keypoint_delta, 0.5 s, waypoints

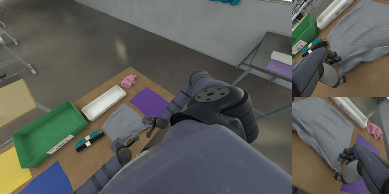R 14 760 247, 4 100 -3, -74 5 67, 32, tips 15 24 125, 21 70 125, 4 70 125, -13 71 121, -28 73 110. L -167 765 102, 4 100 -4, 74 -5 -67, 31, tips 15 -24 124, 21 -70 126, 4 -70 126, -13 -71 121, -27 -73 109. Base. Head -40 56. Camera 800, 0 83 56, 100 0 0

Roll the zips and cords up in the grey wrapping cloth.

R453472543510502493474498521t500489500i500511500m500511500r500511500l500511500 L471468529510503491475500520t500511500i500489500m500489500r500489500l500489500 B500500500
